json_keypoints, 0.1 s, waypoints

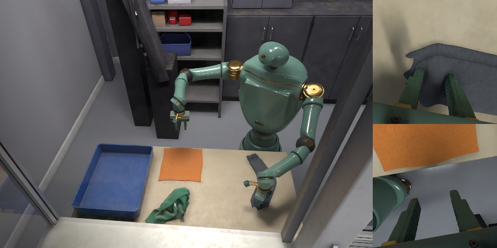R 517 -362 163, -1 0 -100, 54 -84 -1, 44. L 632 227 16, 1 0 -100, -100 -9 -1, 32. Base. Camera 1465 401 1334, -58 -44 -68, -57 82 -4
{"right": {"points": [518.4, -362.1, 282.5, 500.3, -334.8, 162.8, 534.6, -388.6, 162.3]}, "left": {"points": [630.8, 227.7, 136.4, 606.3, 224.8, 16.2, 658.0, 229.7, 16.7]}, "base": [0.0, 0.0, 0.000]}

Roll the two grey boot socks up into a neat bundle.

{"right": {"points": [519.9, -361.7, 281.6, 500.9, -334.0, 162.0, 535.2, -387.7, 161.2]}, "left": {"points": [627.1, 228.2, 131.8, 607.0, 225.4, 11.7, 648.7, 229.3, 12.0]}, "base": [0.0, 0.0, -0.001]}
